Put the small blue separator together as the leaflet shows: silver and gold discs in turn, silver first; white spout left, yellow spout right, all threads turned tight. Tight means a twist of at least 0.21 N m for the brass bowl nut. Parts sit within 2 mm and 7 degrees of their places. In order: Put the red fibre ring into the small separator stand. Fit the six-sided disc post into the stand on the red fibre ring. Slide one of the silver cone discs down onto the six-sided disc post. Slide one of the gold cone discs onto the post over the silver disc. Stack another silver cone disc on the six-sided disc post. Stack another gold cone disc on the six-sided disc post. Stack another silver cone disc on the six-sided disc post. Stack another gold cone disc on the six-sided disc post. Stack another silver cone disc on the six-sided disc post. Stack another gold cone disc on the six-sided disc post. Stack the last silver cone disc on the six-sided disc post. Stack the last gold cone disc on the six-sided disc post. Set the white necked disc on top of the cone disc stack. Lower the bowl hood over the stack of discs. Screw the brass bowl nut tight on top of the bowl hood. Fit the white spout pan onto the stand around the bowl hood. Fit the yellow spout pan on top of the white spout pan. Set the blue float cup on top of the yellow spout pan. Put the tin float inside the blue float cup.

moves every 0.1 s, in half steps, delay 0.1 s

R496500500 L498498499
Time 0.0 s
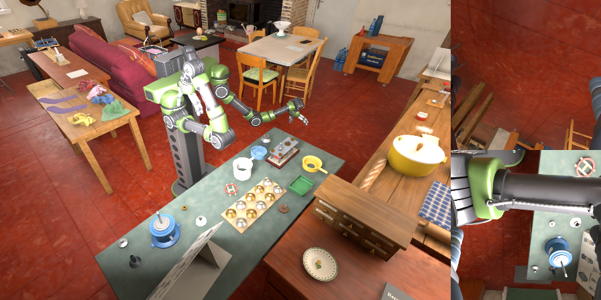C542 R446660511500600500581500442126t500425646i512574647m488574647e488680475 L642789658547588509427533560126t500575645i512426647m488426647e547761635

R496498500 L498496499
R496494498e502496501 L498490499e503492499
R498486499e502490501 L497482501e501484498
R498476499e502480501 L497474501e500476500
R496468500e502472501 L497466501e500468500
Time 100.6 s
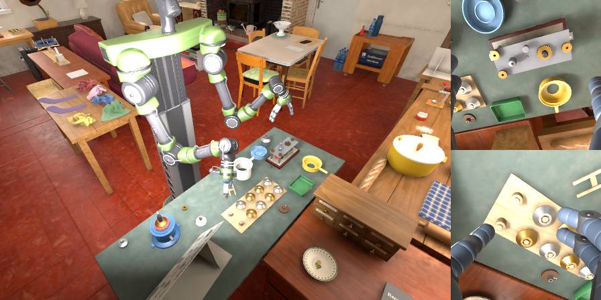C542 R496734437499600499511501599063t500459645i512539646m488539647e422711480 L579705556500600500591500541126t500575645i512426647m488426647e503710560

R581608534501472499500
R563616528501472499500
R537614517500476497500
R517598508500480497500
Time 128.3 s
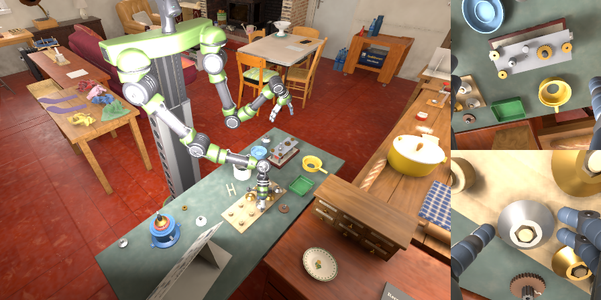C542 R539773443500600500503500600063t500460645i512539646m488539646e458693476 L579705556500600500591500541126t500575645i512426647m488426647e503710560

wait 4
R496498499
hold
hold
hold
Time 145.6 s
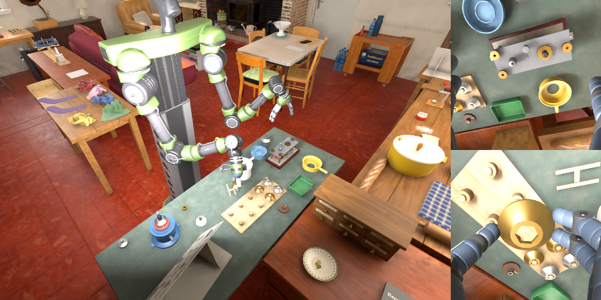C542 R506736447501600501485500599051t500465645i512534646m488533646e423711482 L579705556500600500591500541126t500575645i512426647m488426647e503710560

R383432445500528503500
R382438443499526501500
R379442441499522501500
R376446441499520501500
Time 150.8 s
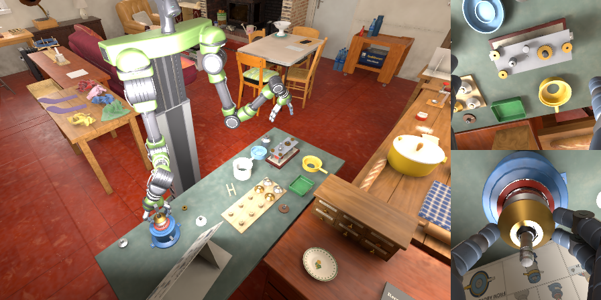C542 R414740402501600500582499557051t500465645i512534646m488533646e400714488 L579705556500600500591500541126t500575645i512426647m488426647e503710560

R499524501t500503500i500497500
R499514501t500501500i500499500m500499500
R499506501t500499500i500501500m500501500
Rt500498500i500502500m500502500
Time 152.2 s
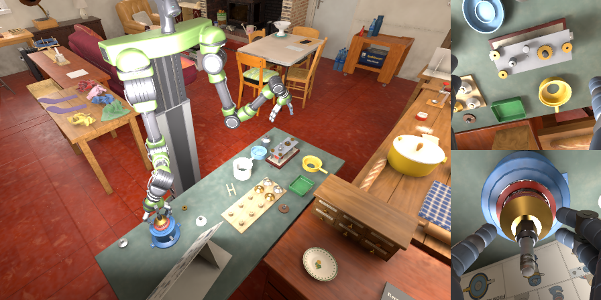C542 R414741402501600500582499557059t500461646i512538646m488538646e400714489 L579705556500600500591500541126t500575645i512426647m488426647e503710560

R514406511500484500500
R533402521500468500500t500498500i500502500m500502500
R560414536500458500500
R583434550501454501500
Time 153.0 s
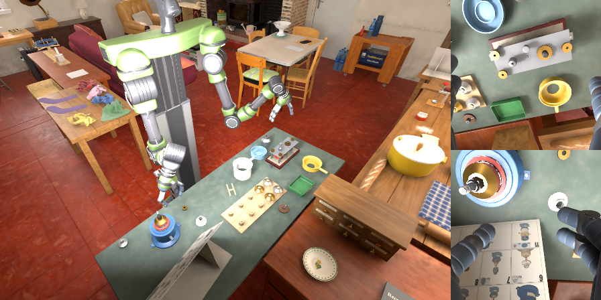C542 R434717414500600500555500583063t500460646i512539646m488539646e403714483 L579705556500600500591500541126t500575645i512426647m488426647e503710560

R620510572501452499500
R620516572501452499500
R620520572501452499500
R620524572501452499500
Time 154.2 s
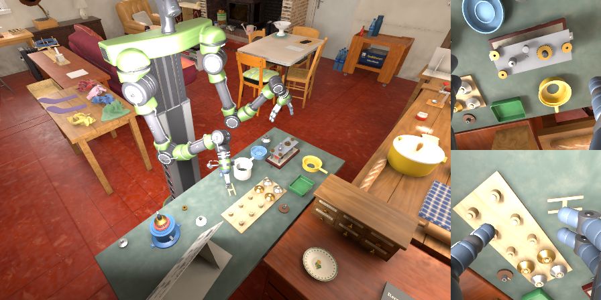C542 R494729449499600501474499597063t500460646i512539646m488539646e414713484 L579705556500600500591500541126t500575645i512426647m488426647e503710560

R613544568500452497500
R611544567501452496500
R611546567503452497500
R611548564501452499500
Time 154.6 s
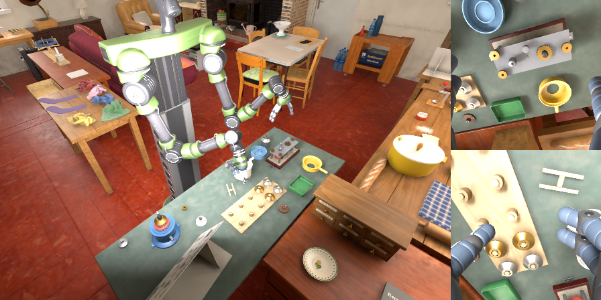C542 R513736460499600500448500586063t500460646i512539646m488539646e423711485 L579705556500600500591500541126t500575645i512426647m488426647e503710560

R611550564501452499500
R611550564500452497500
R610554565500452497500
R608556564500452497500
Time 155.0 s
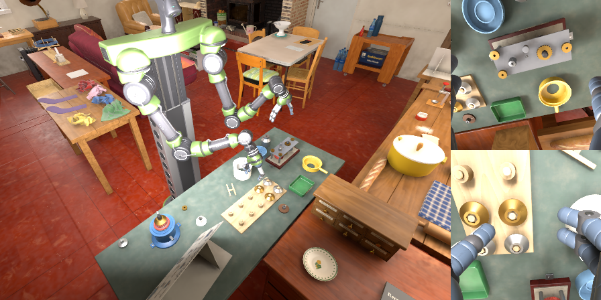C542 R532744471499600500427499568063t500460646i512539646m488539646e434708486 L579705556500600500591500541126t500575645i512426647m488426647e503710560

R604560562501452499500
R598564557503452497500
R574568544503458497500
R547566526503466497500
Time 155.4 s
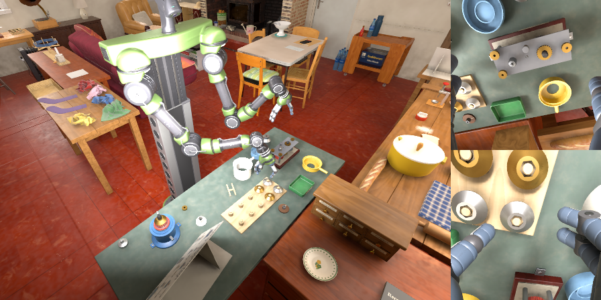C542 R547753480499600500412499548063t500460646i512539646m488539646e446702488 L579705556500600500591500541126t500575645i512426647m488426647e503710560

R519546513
R506524503500490497500
hold
hold
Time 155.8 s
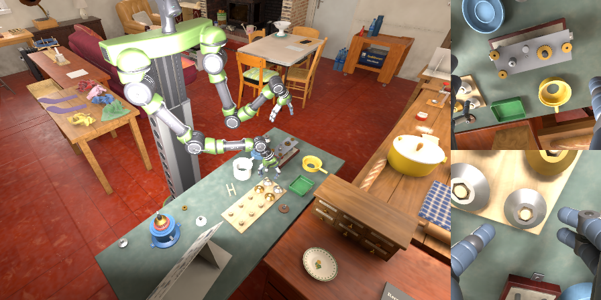C542 R554761484499600500406499534063t500460646i512539646m488539646e451699488 L579705556500600500591500541126t500575645i512426647m488426647e503710560

hold
R497500500
R497512500
R499536499
R499556499
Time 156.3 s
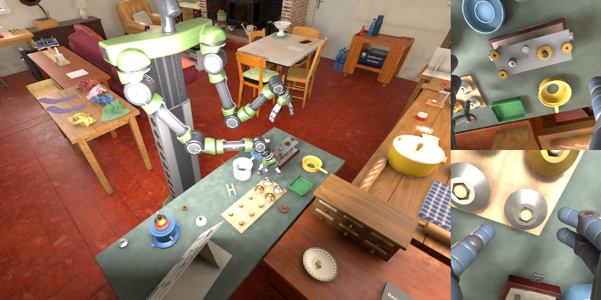C542 R554762484500600500406500534063t500460646i512539646m488539646e451699488 L579705556500600500591500541126t500575645i512426647m488426647e503710560

R499562499
R497550500
hold
hold
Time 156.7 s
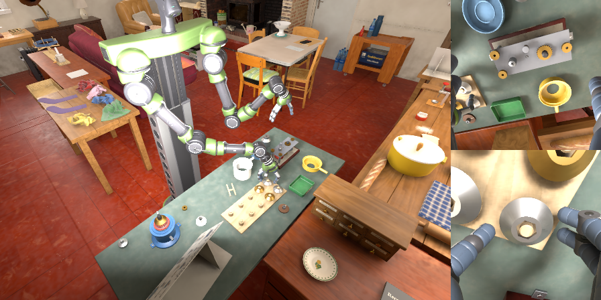C542 R554772484500600500406500534063t500460646i512539646m488539646e453698488 L579705556500600500591500541126t500575645i512426647m488426647e503710560

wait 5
R499498499
hold
hold
hold
Rt500504500i500496500m500496500
Rt500505500i500495500m500495500
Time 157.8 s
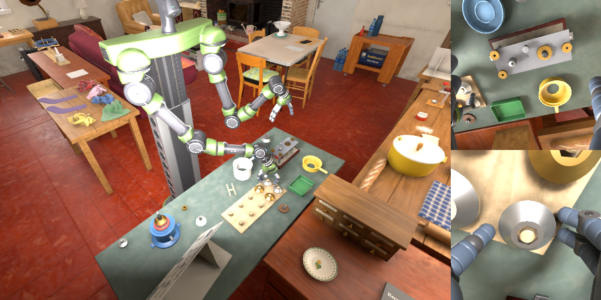C542 R554773484500600500406500534063t500460646i512539646m488539646e453698488 L579705556500600500591500541126t500575645i512426647m488426647e503710560

Rt500505500i500495500m500495500
Rt500505500i500495500m500495500
Rt500503500i500498500m500498500
Rt500504499i500497500m500497500
Rt500504499
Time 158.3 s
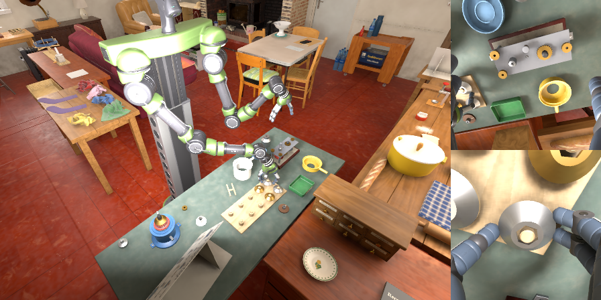C542 R554773484500600500406500534053t500465646i512534647m488534647e453698488 L579705556500600500591500541126t500575645i512426647m488426647e503710560

Rt500505499i500496499m500496499
hold
hold
R496470499m500496500
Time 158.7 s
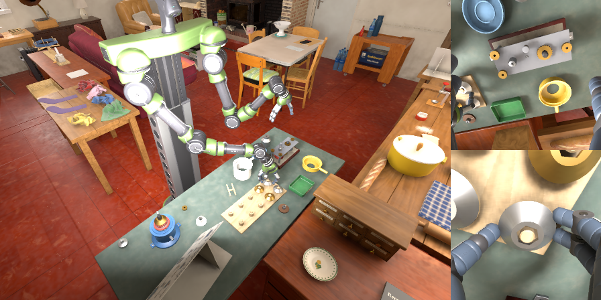C542 R554773484500600500406500534052t500466645i512534646m488534646e453698488 L579705556500600500591500541126t500575645i512426647m488426647e503710560

R491442497500504500500
R474412486501516499500
R450402474500528500500
R423402458500538500500
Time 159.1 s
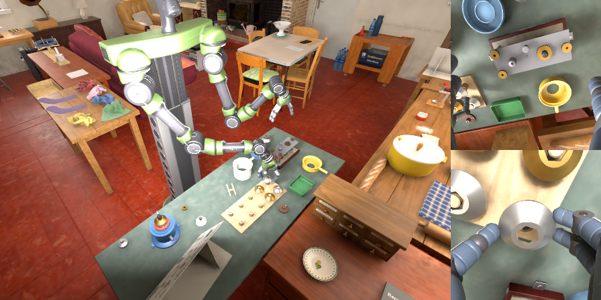C542 R552764482500600500408500538052t500466645i512534646m488534647e450699488 L579705556500600500591500541126t500575645i512426647m488426647e503710560

R407408449500540500500
R396418440501542501500
R392424439500542503500
R389430436500544503500
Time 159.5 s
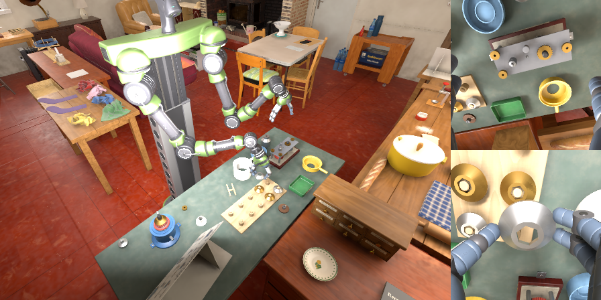C542 R540750475501600500417501556052t500466645i512534646m488534647e439706487 L579705556500600500591500541126t500575645i512426647m488426647e503710560

R388434435499544501500
R385438435499544501500
R385440435499542501500
R383444433500542503500
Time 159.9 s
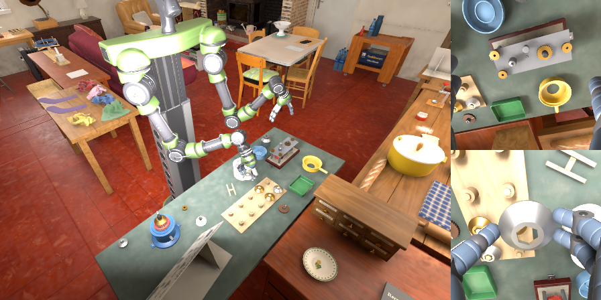C542 R519737463501600500436500576052t500466645i512534646m488534647e427710485 L579705556500600500591500541126t500575645i512426647m488426647e503710560

R383446433500542503500
R382448432499544501500
R382450432499544501500
R380452431499544501500
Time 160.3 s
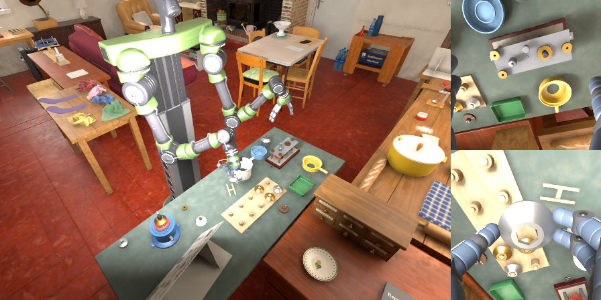C542 R502729454501600501453500588052t500466645i512534646m488534647e418712484 L579705556500600500591500541126t500575645i512426647m488426647e503710560

R380454431500542503500
R379458432500542503500
R379460432500542503500
R378462431499544501500
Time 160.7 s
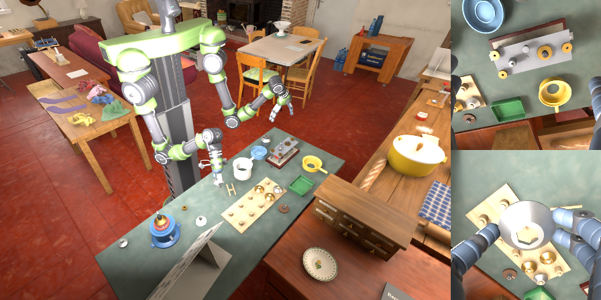C542 R483722442501600500476500597052t500466645i512534646m488534647e410713484 L579705556500600500591500541126t500575645i512426647m488426647e503710560

R376464429499544501500
R376468429499544501500
R376470429499542501500
R375476428499542501500
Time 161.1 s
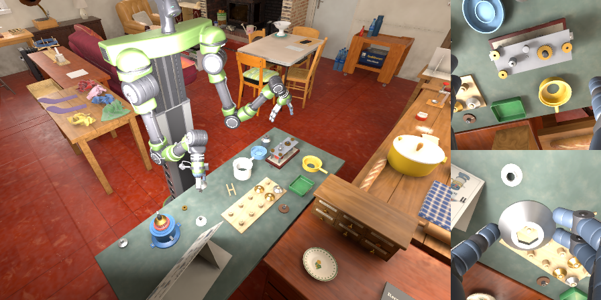C542 R460715429501600500504500600052t500466645i512534646m488534647e405714484 L579705556500600500591500541126t500575645i512426647m488426647e503710560

R375480428499542501500
R375486428500542503500
R375492428500544503500
R375504428500544503500
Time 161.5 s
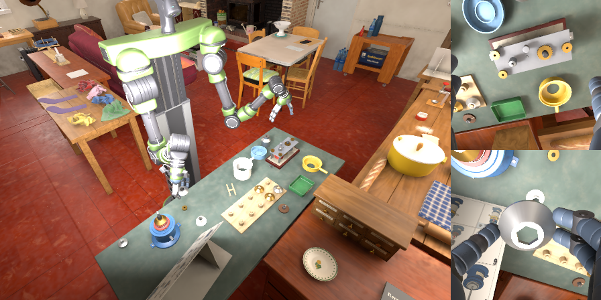C542 R442712419501600500525499597052t500466645i512534646m488534647e404714484 L579705556500600500591500541126t500575645i512426647m488426647e503710560

R376520429499544501500
R386546433499542501500
R402572443499540501500
R432596461499534501500
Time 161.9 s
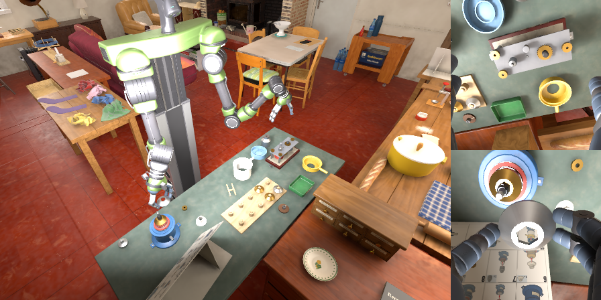C542 R420716406501600501551499586052t500466645i512534646m488534647e403714483 L579705556500600500591500541126t500575645i512426647m488426647e503710560

R460606478499524501500
R483600492499514501500
R493580499
R496548501
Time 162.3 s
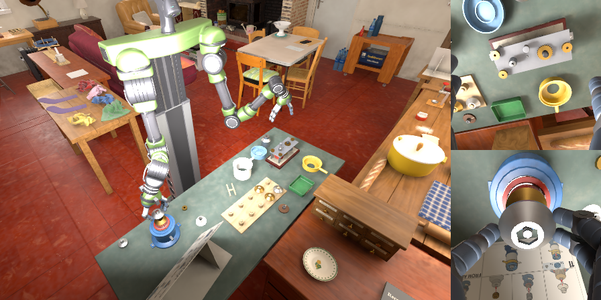C542 R414732402501600500562499578052t500466645i512534646m488534647e400714489 L579705556500600500591500541126t500575645i512426647m488426647e503710560

R499524501
hold
hold
hold
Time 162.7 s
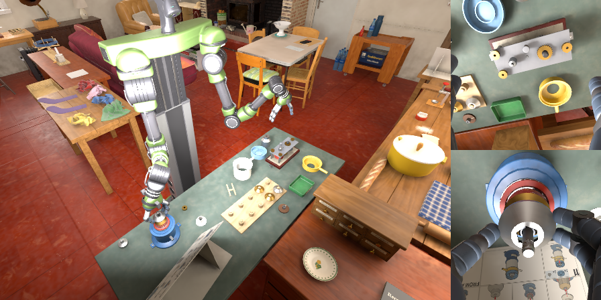C542 R414737402501600500562500578052t500466645i512534646m488534647e399714492 L579705556500600500591500541126t500575645i512426647m488426647e503710560

R499502501500498500500
R499504501
R499506501500498497500
R499508501500498497500
hold
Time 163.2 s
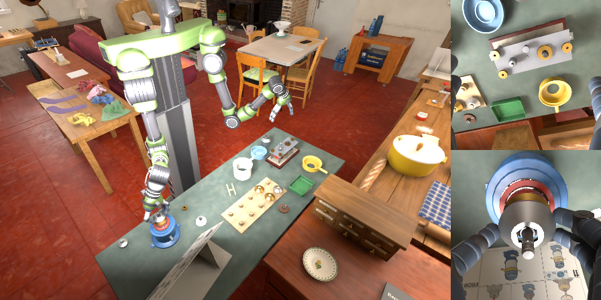C542 R414737402501600500562500579052t500466645i512534646m488534647e399714492 L579705556500600500591500541126t500575645i512426647m488426647e503710560

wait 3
R497500500
hold
R497502500
R499502501
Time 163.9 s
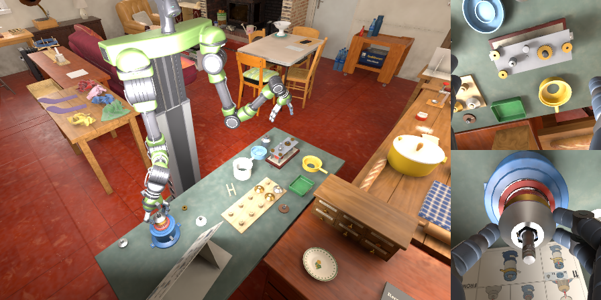C542 R414738402502600500561499579052t500466645i512534646m488534647e399714493 L579705556500600500591500541126t500575645i512426647m488426647e503710560

R499502501500496500500
R499502501500494500500
R499502501500502500500
R499502501500512500500
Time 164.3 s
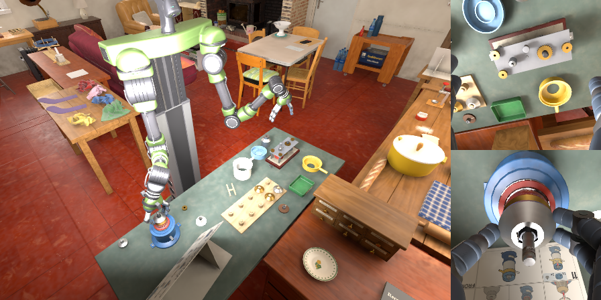C542 R414739402501600500560499580052t500466645i512534646m488534647e399714493 L579705556500600500591500541126t500575645i512426647m488426647e503710560

R499502501500510500500
R497502500500500500500
R497502500
hold
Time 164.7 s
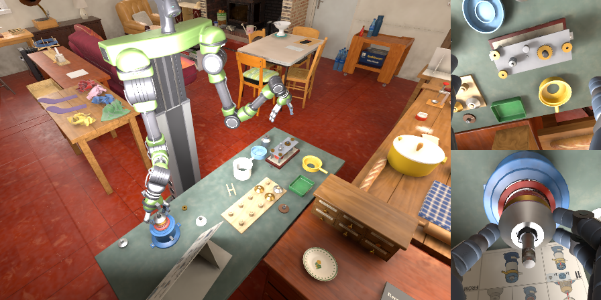C542 R414739402501600500563499578052t500466645i512534646m488534647e399714493 L579705556500600500591500541126t500575645i512426647m488426647e503710560

hold
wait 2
R499500501
hold
hold
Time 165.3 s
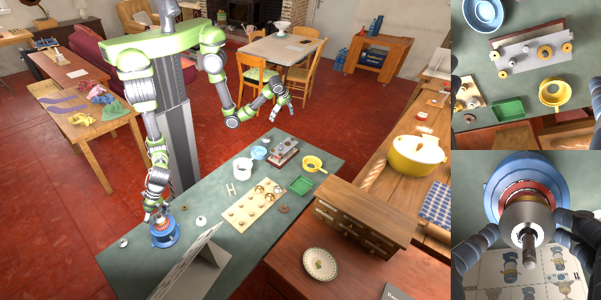C542 R413740402501600500562499579052t500466645i512534646m488534647e399714493 L579705556500600500591500541126t500575645i512426647m488426647e503710560

R499516501
R499528501t500503500i500498500m500497499
R499528501t500501500i500499500m500499500
Rt500499500i500501500m500501500
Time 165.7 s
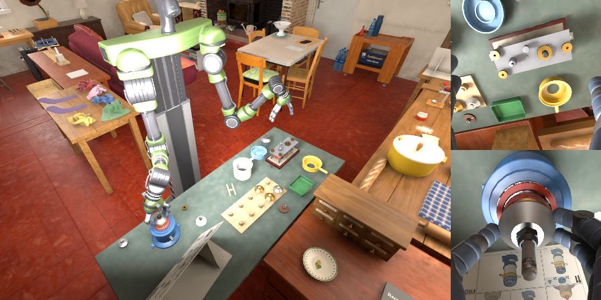C542 R414743402501600500562499579052t500465645i512534646m488534647e398713494 L579705556500600500591500541126t500575645i512426647m488426647e503710560

Rt500498500i500502500m500502500
Rt500497500i500504500m500504500
Ri500503500m500503500
Rt500498500
hold
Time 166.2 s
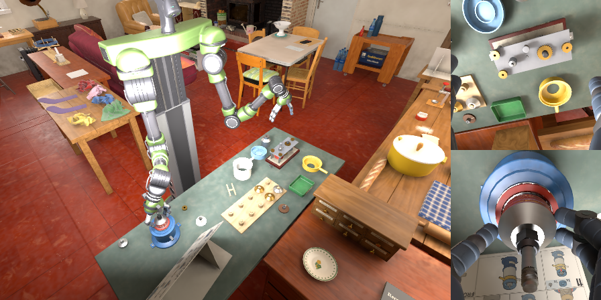C542 R414744402501600500562499579059t500462645i512537646m488538647e398713494 L579705556500600500591500541126t500575645i512426647m488426647e503710560

Rt500499500
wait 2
R499474501
R499450501
R499424501
R504416504500498500500
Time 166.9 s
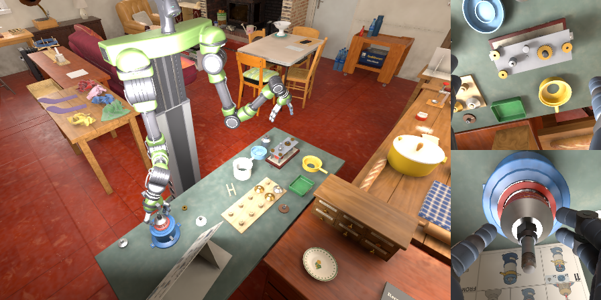C542 R414740402501600500562499579059t500461645i512537646m488538647e399714493 L579705556500600500591500541126t500575645i512426647m488426647e503710560

R530414518500494500500
R561418535500488500500t500498500i500502500m500501500
R593434551501484501500
R611450561501480501500
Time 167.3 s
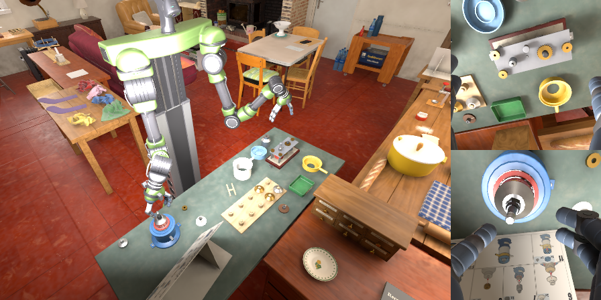C542 R420725405501600500558500581061t500461645i512538646m488538647e400714488 L579705556500600500591500541126t500575645i512426647m488426647e503710560

R620468566501476499500m500501500
R622480569501474499500
R624488571501472499500
R627494571501470499500
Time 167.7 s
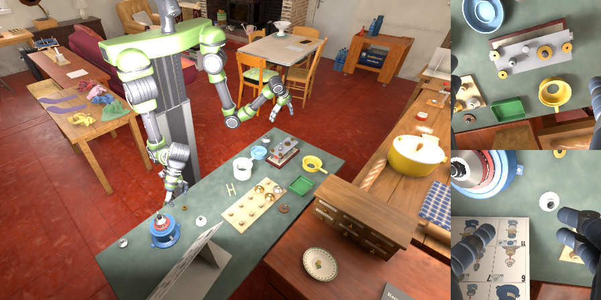C542 R440719416501600500547500588062t500460645i512539646m488539647e402714486 L579705556500600500591500541126t500575645i512426647m488426647e503710560

R627500571501466499500
R625504569501464499500
R625508569501464499500
R625512569501468499500
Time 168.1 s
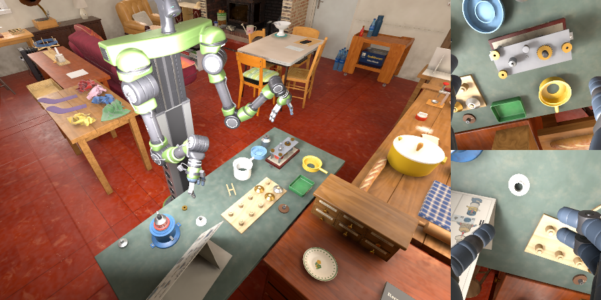C542 R458719426500600500532500595062t500460645i512539646m488539647e406713483 L579705556500600500591500541126t500575645i512426647m488426647e503710560

R625516569501474499500
R625518569501480499500
R625522569
R624526568
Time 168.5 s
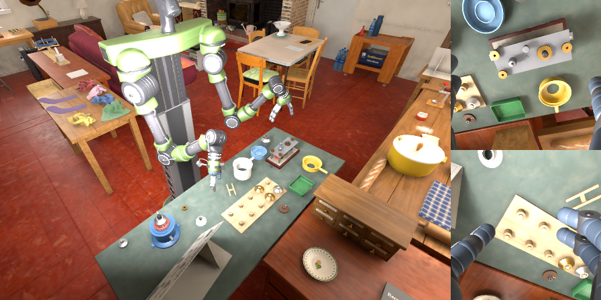C542 R482722439500600500515500599062t500460645i512539646m488539647e415712482 L579705556500600500591500541126t500575645i512426647m488426647e503710560

R624530568
R621534568
R620538566499502499500
R618542565499504499500
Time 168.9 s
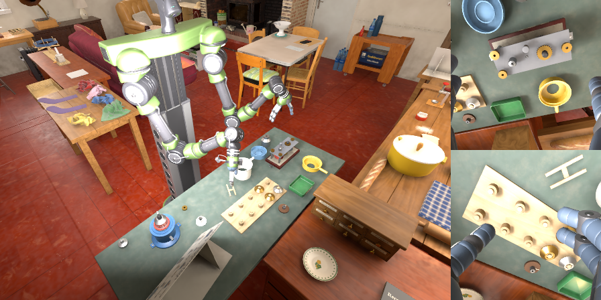C542 R503727451500600500514500599062t500460645i512539646m488539647e428709482 L579705556500600500591500541126t500575645i512426647m488426647e503710560

R614550564500508500500
R612556562501512499500
R607568560501512499500
R600578555500512497500
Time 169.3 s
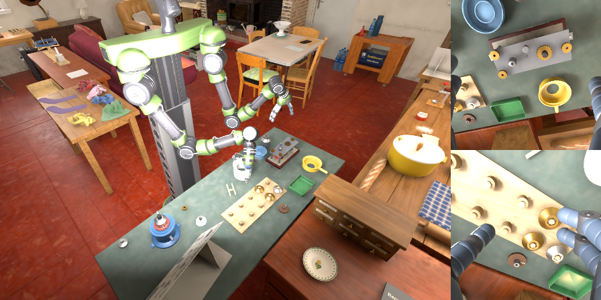C542 R521734460499600500517500598062t500460645i512539646m488539647e442704484 L579705556500600500591500541126t500575645i512426647m488426647e503710560

R585596547500510497500
R568606539
R543606525
R521592512
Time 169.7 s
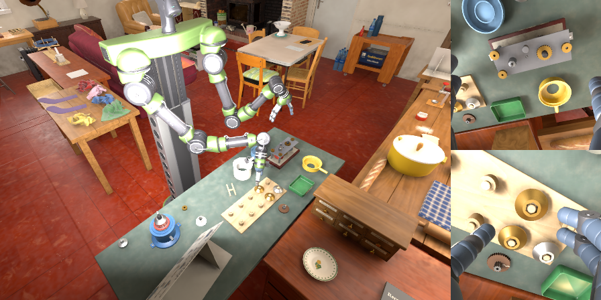C542 R538752469499600500524500597062t500460645i512539646m488539647e454697487 L579705556500600500591500541126t500575645i512426647m488426647e503710560

R506562503
hold
R497508500
R497500500500500500500
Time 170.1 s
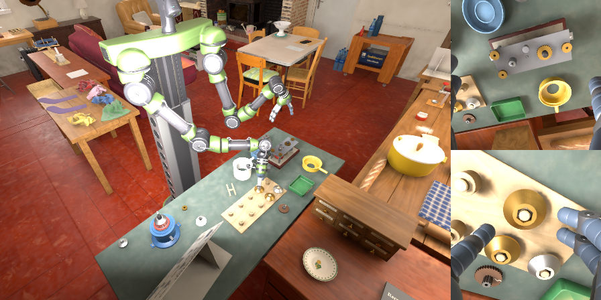C542 R540762470500600500524500597062t500460645i512539646m488539647e458694488 L579705556500600500591500541126t500575645i512426647m488426647e503710560

hold
R497498500
R496512499
R496536499
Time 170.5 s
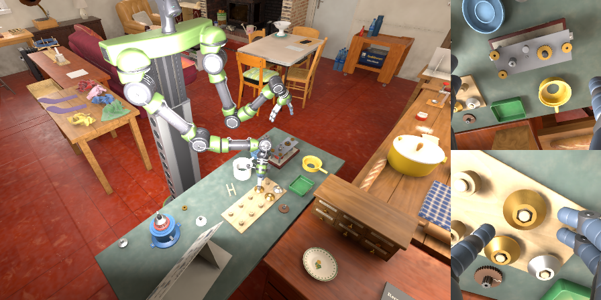C542 R540762471500600500524500597062t500460645i512539646m488539647e458694488 L579705556500600500591500541126t500575645i512426647m488426647e503710560

R497554497
R497560497
R497548500
R497528500
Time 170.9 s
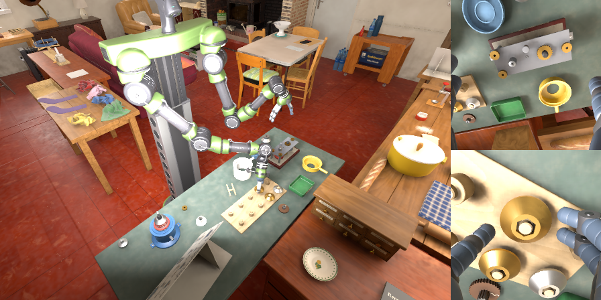C542 R540769470500600500524500597062t500460645i512539646m488539647e460692488 L579705556500600500591500541126t500575645i512426647m488426647e503710560

hold
hold
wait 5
R497496500
hold
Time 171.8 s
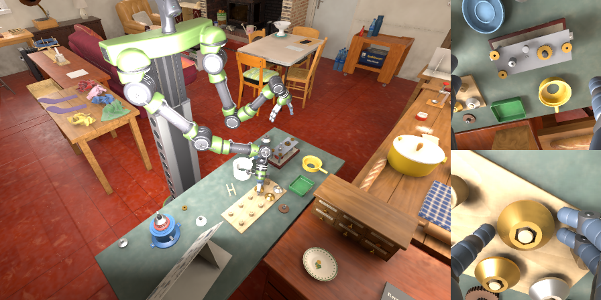C542 R540773470500600500524500597062t500460645i512539646m488539647e461692488 L579705556500600500591500541126t500575645i512426647m488426647e503710560

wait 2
Rt500504500i500496500m500496500
Rt500505500i500495500m500495500
Rt500505500m500495500
Rt500505500i500495500m500495500
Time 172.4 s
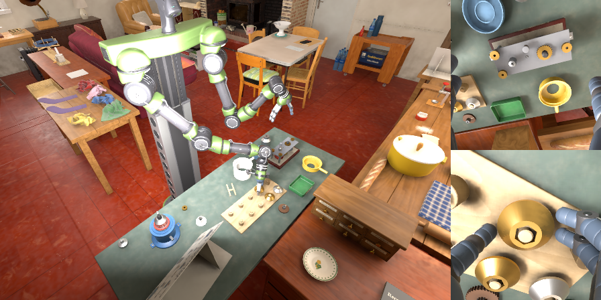C542 R540773470500600500524500597059t500461645i512538646m488538647e461692488 L579705556500600500591500541126t500575645i512426647m488426647e503710560

Rt500502500i500498500m500498500
Rt500504499i500497500m500497499
hold
Rt500505500i500497500m500496500
Rt500504500m500496500
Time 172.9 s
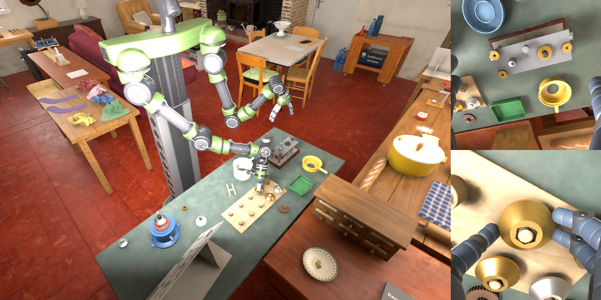C542 R540773470500600500524500597052t500465645i512534646m488534646e461692488 L579705556500600500591500541126t500575645i512426647m488426647e503710560

hold
hold
R497472500
R494446497
